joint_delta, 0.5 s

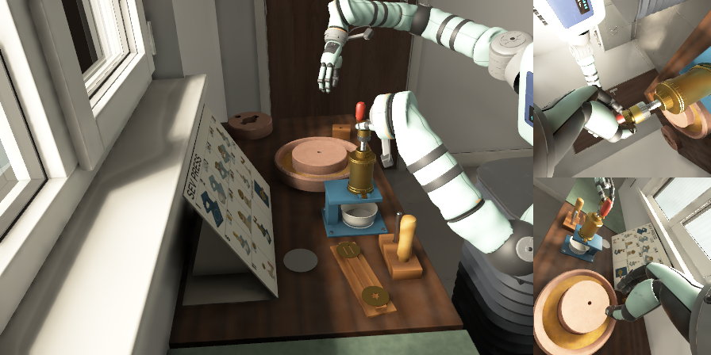R joints 83 85 -55 93 138 -79 -4, 553 -292 251, 0 0 -100, 57 82 0, 35, tips 13 16 105, 17 63 106, 3 63 105. L joints 64 31 -15 98 128 -94 -78, 526 2 266, 51 -72 -47, 82 58 -1, 13, tips 13 -23 104, 12 -58 106, 6 -38 53. Torso joints 181. Base. Camera 746 856 661, 0 -86 -52, -100 3 -5

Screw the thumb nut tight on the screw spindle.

R499499500498500500498500t500500500i500501500m500500500 L500501500500501499501512t500509500i501493500m500500505 B500500500
